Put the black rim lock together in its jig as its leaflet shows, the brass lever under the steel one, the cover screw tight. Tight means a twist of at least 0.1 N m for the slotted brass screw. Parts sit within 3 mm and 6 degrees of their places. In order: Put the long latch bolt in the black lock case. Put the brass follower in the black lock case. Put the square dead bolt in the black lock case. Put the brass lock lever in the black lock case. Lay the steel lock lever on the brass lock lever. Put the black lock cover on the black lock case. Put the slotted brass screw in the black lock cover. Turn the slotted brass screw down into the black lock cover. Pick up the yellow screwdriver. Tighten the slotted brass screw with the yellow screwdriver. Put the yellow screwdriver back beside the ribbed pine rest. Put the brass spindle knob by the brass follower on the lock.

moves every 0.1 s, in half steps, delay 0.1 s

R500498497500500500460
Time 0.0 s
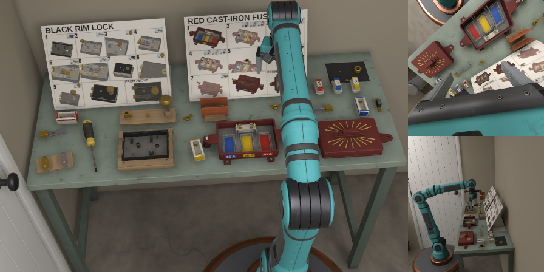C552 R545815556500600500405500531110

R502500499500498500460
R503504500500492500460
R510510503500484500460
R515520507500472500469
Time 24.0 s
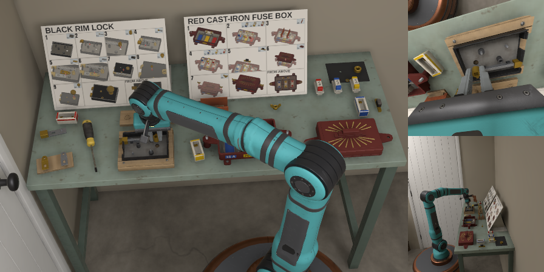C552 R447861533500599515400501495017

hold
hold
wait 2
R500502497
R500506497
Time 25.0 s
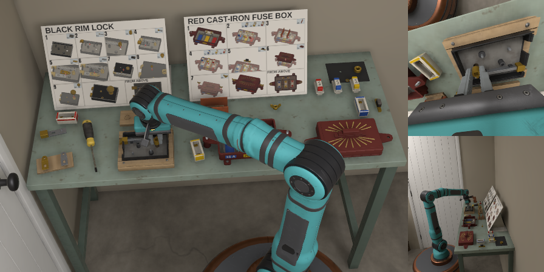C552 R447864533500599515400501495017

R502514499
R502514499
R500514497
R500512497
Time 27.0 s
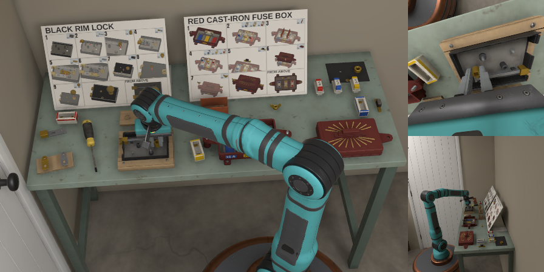C552 R447867533500599514400500495017

hold
R500502497
hold
hold
R500500497498500501510
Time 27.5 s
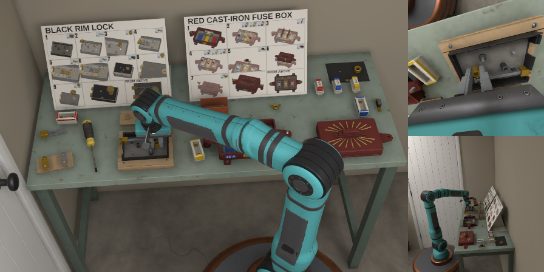C552 R447868533500599514400500495017

R500500497498500501504
hold
hold
hold
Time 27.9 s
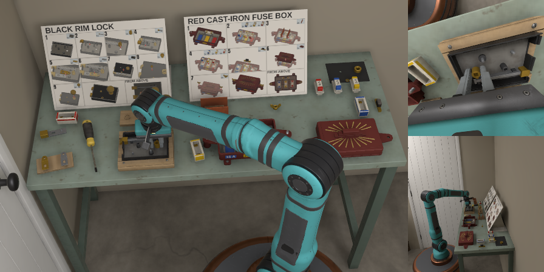C552 R447868532499599513400500495021

hold
R502490499
R502478499
R499460498
R496438498500502500500
R477436502498512501500
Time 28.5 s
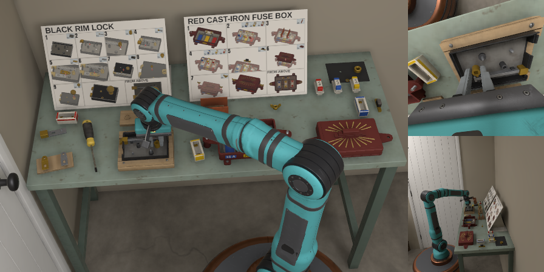C552 R446865533499599513400500495021

R447454509493526500500
R411476518488540501513
R380492526484552502500
R364496528482558503500
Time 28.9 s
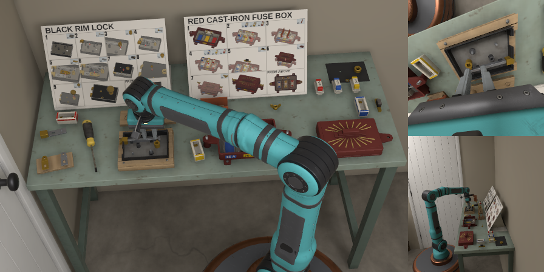C552 R438858535500600509400499509034

R361498527482562503500
R365498525484560505500
R369498524485558506500
R370498526486556508500
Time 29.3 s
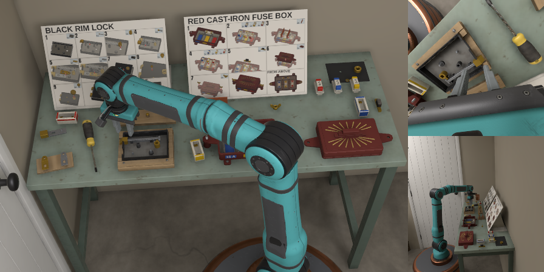C552 R416858540500600500409500541034

R366496527485558511500
R367496528485558511500
R370498529487556512500
R370498529488556514500
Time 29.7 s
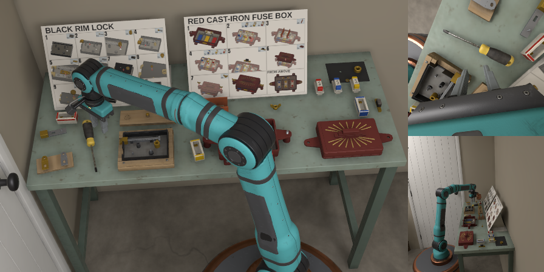C552 R397858544495600494424500565034

R361496530489560515500
R356496531490562517500
R356496531492560516500
R374506528493552515500
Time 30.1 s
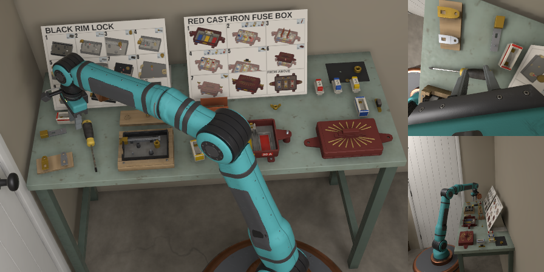C552 R373858550484598491452500588034

R401522521495542514500
R433534514497528510500
R465538506498516507500
R487532502
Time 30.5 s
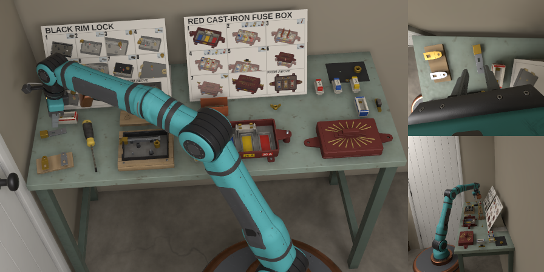C552 R358860554476597493472500596034

R497520500
hold
hold
hold
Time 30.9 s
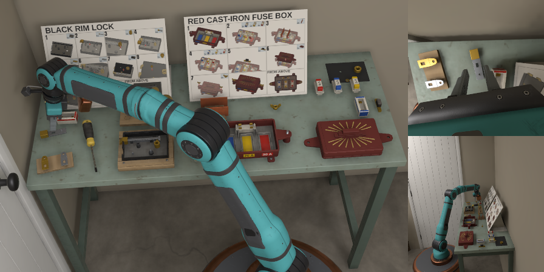C552 R356865554475596493475501597034

hold
R499504498
R495514496
R492530496
R488544494
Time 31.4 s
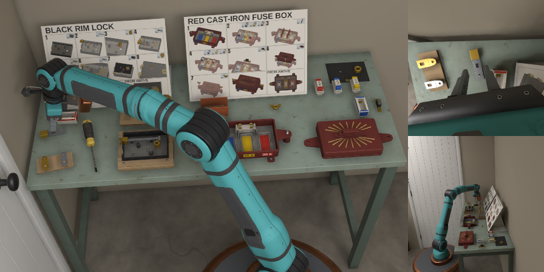C552 R356866554475596493475501597034

R488548494502500499500
R489544495
R492532496
R495522496
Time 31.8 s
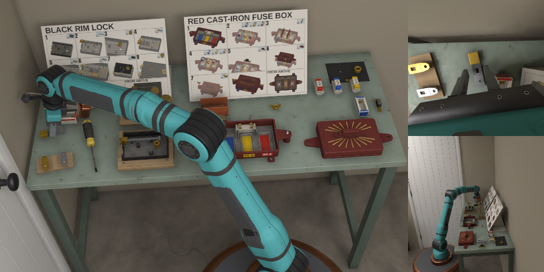C552 R354874554475597493475500597034

hold
hold
hold
R500500497500500500466
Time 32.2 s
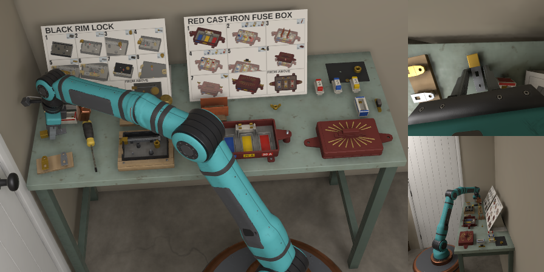C552 R353876554475597493475500597034

hold
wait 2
R500498497
R500492497
R500482497
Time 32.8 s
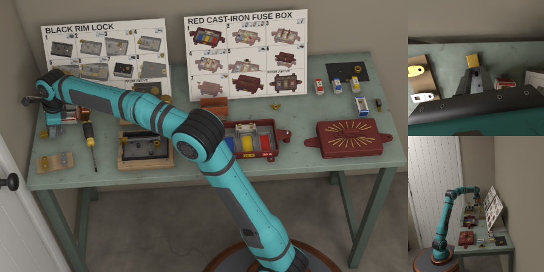C552 R353876554475597493475500597021

R500466497
R502450496
R503450498
R503458498
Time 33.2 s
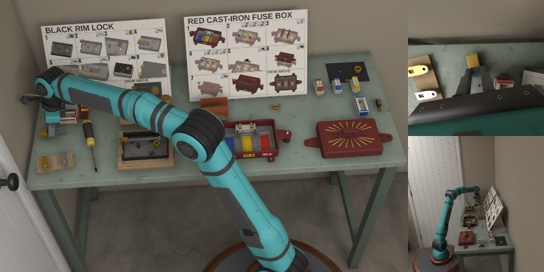C552 R353871554475597493475500597021

R502474499
hold
hold
hold
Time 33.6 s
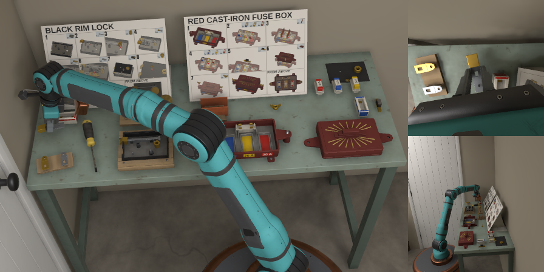C552 R353868554475597493475500597021

hold
R500482497
R505468496
R520444490
R543430481501504502500
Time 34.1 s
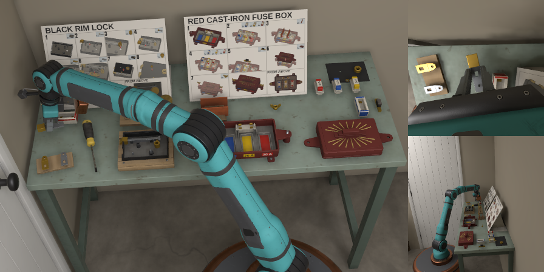C552 R353865554475597493475500597021

R582436467501506502500
R616456455500510500500
R641476446500512500500
R651488441499512498500
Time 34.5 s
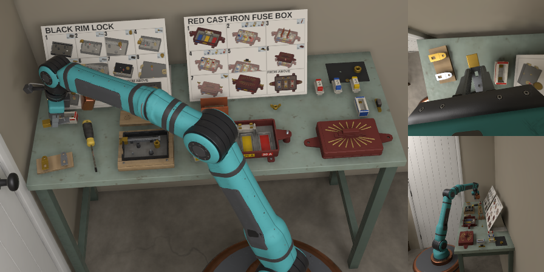C552 R366857549474596494478500598021

R655492441500512500500
R655494441499512498500
R657494440499514498500
R655494438499514498500
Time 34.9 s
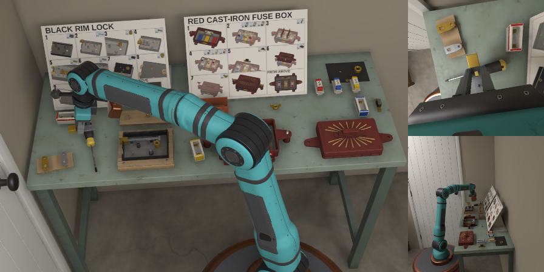C552 R387856541474596496484500599021

R655494438500514500500
R652496440500512500500
R635510448499510498500
R608526458499508498500
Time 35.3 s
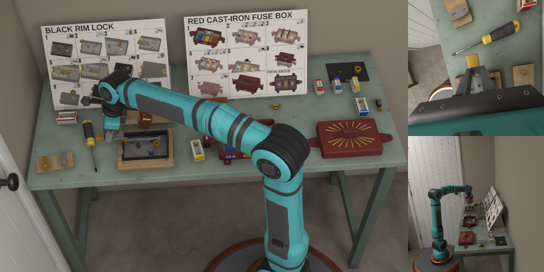C552 R411856531473596497492500600021

R569538472
R535540484
R514528492
hold
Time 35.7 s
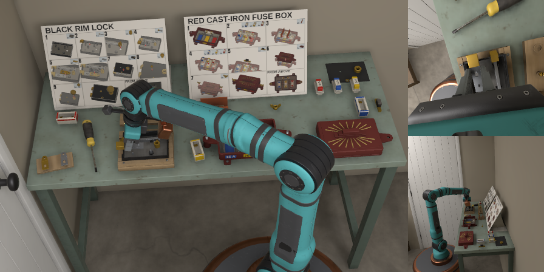C552 R425861525474596498495501600021

hold
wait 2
R502498499
R500504497
R502508496
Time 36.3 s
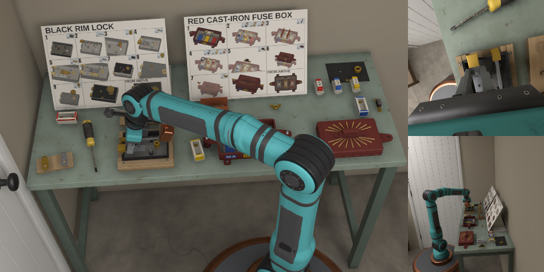C552 R425863525474597498495501600021

R502512496
R502512496
R502512496
R500512497
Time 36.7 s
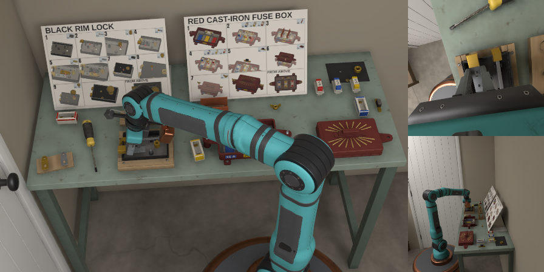C552 R425865525474596498495501600021

R500512497
R502512499
R502512499
R502512499
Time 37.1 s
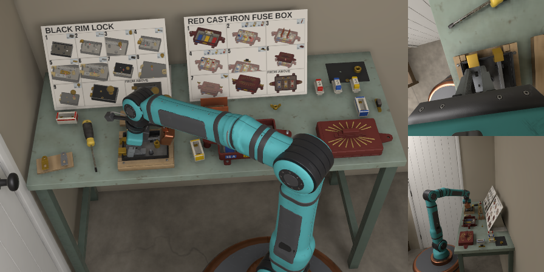C552 R425868525474597498495501600021

R500512497
R500510497
hold
hold
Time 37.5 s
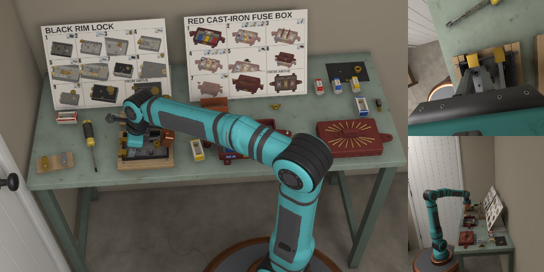C552 R425869525474597498495501600021

R502496499
hold
hold
hold
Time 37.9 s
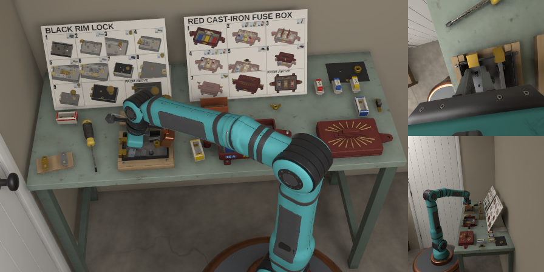C552 R425869525474597498495501600021

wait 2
R500498497500500500510
R500498497500500500504
hold
R502486496
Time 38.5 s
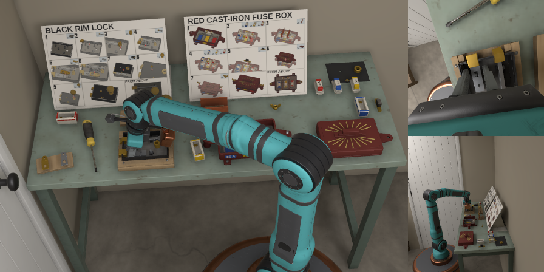C552 R425869525474597498495501600027

R502472496
R500446497
R496426498502498499500
R475432496502484496500
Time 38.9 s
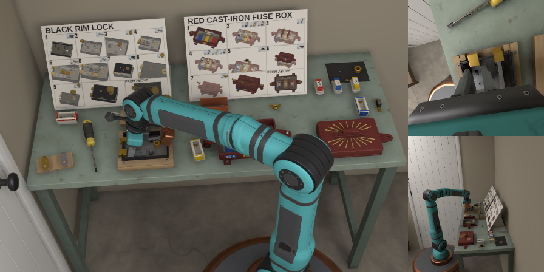C552 R425865525474597498495501600025

R450452490501466494500
R419474488501444492500
R398486483503430490511
R388490483505424489500
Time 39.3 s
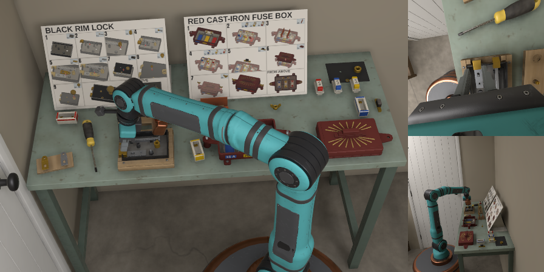C552 R417857524478597494476501597025

R391492483506424491500
R397492484506428491500
R401492486507432492500
R401492486508432494500
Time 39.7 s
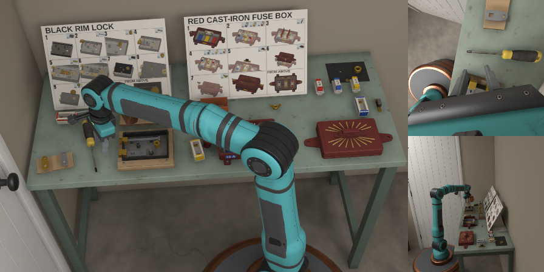C552 R402856523487599490443501582036

R396494487508430494500
R396494487509432496500
R399494487509434496500
R396492490510432497500
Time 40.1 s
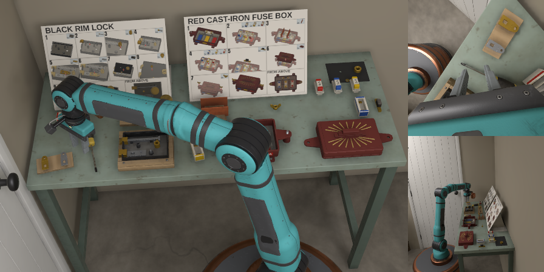C552 R385856521494599490416501555036

R390490489512426499500
R386492490510426500500
R389494487510428500500
R408508490508440501500
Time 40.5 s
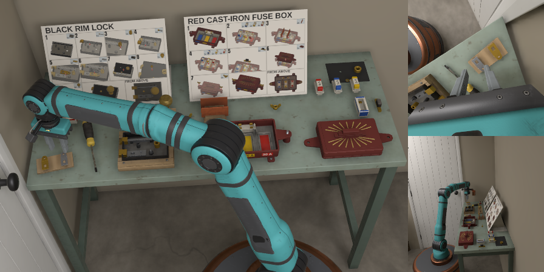C552 R366854520499600496401500514036

R431524491508454501500
R458536494506470501500
R479538495506484501500
R492528496
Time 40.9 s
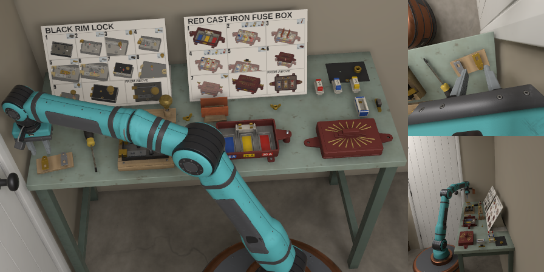C552 R355858519500600500401500488036

hold
hold
hold
hold
